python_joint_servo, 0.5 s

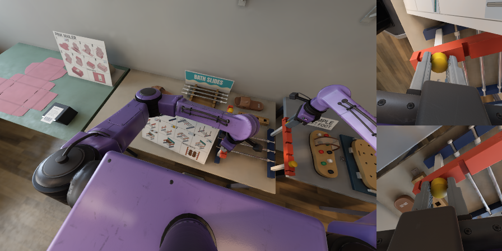R joints 84 61 86 83 -62 -96 163, 551 -389 187, 0 0 -100, -93 36 0, 26. L joints 70 5 93 103 -70 -117 -159, 331 -96 186, 0 0 -100, 90 -44 0, 26. Torso joints 834. Base. Head 17 63. Camera 110 19 750, 43 13 -89, 30 -96 0
right.servo_j([1.467, 1.070, 1.501, 1.451, -1.091, -1.679, 2.837])
right.gripper.move(0.026)
left.servo_j([1.222, 0.079, 1.623, 1.797, -1.218, -2.050, -2.781])
left.gripper.move(0.026)
torso.move(0.834)
base.move(0.000, 0.000, 0.000)
head.move(0.300, 1.100)

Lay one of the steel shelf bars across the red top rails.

right.servo_j([1.477, 1.075, 1.501, 1.457, -1.084, -1.689, 2.841])
right.gripper.move(0.040)
left.servo_j([1.236, 0.081, 1.624, 1.803, -1.203, -2.051, -2.768])
left.gripper.move(0.040)
head.move(0.297, 1.099)
